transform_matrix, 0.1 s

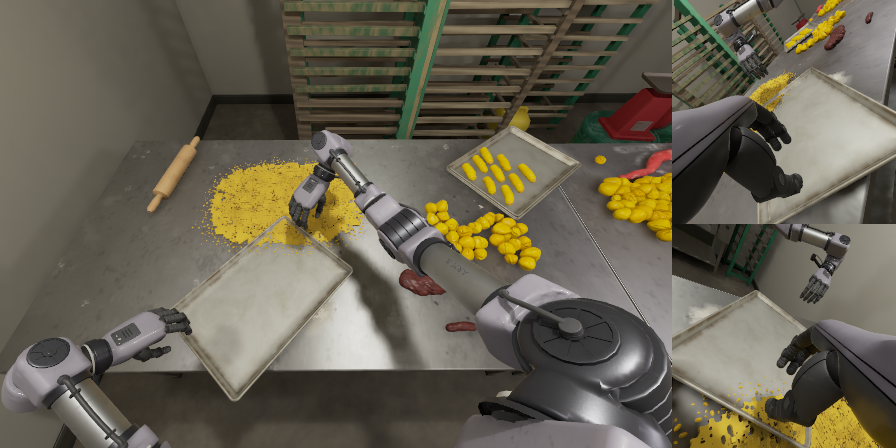R 560 -370 135, 1 18 -98, 4 98 18, 41, tips 15 19 124, 23 75 125, 5 75 125, -13 75 122, -34 75 110. L 576 86 135, -1 -18 -98, 4 98 -18, 40, tips 15 -19 124, 23 -75 125, 5 -75 125, -13 -75 122, -34 -75 110. Base. Head -51 56. Camera 205 -55 805, 35 -43 -83, -78 -63 0
right matrix: -0.999 0.037 0.005 0.560 0.037 0.984 0.177 -0.370 0.001 0.177 -0.984 0.135; gripper: 0.041; thumb: 0.015 0.019 0.124; index: 0.023 0.075 0.125; middle: 0.005 0.075 0.125; ring: -0.013 0.075 0.122; little: -0.034 0.075 0.110
left matrix: -0.999 0.036 -0.012 0.576 0.037 0.983 -0.181 0.086 0.005 -0.181 -0.983 0.135; gripper: 0.040; thumb: 0.015 -0.019 0.124; index: 0.023 -0.075 0.125; middle: 0.005 -0.075 0.125; ring: -0.013 -0.075 0.122; little: -0.034 -0.075 0.110
base: 0.000 0.000 0.000
head: -0.890 0.978

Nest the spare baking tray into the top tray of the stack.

right matrix: -0.999 0.037 0.006 0.560 0.037 0.984 0.176 -0.370 0.001 0.177 -0.984 0.113; thumb: 0.015 0.020 0.125; ring: -0.014 0.075 0.122
left matrix: -0.999 0.036 -0.012 0.576 0.037 0.983 -0.181 0.086 0.005 -0.181 -0.983 0.114; ring: -0.014 -0.075 0.122
